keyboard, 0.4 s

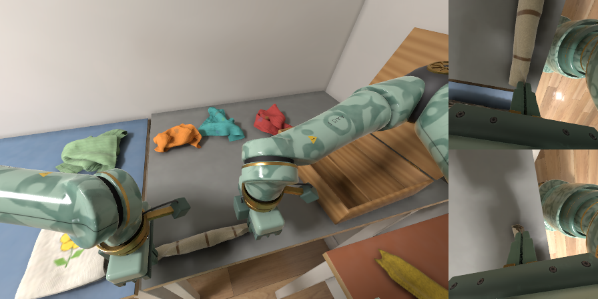R 65 408 159, 0 100 -3, 23 -3 -97, 2. L -147 408 94, 1 100 -4, 24 -4 -97, 2. Base. Head -14 46. Camera 457, 0 72 70, 100 0 0

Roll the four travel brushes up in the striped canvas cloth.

R> d1 f5 s5 L> d1 f4 s5 k1
